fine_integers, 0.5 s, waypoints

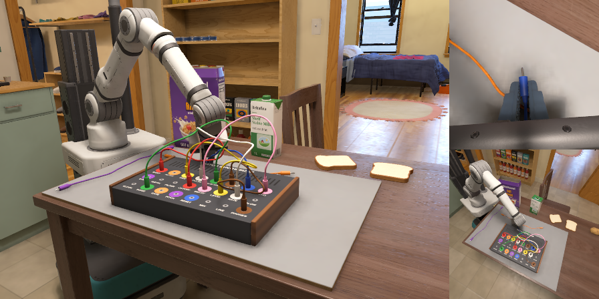R 536 127 25, -49 31 -81, 53 85 0, 10. Base. Camera 1381 -498 392, -74 61 -30, 64 77 -3
53564,12659,2505,-6953,-24394,-2265,1048,0,0,0

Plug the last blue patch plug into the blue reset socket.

63279,8349,18530,-2823,-27709,-3998,43,-17,0,0
